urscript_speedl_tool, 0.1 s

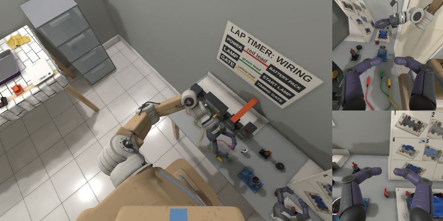R 469 777 -77, 73 31 61, 64 0 -77, 24, tips 0 -21 130, 0 20 130. L 227 753 93, 58 32 -75, -75 -14 -64, 25, tips 0 22 130, 0 -20 130. Base. Camera 917, -8 92 38, 100 9 0

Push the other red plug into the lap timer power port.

speedl(in_tool([0.000, 0.000, 0.000, 0.00, 0.00, 0.00]), a=5) # right
rq_move(207) # right
set_thumb([0.000, 0.000, 0.000]) # right
set_index([0.000, 0.000, 0.000]) # right
speedl(in_tool([-0.117, -0.189, 0.072, 0.30, -0.12, 0.25]), a=5) # left
rq_move(216) # left
set_thumb([0.000, -0.013, -0.012]) # left
set_index([0.000, 0.057, -0.022]) # left
set_base([0.000, 0.000, 0.00])
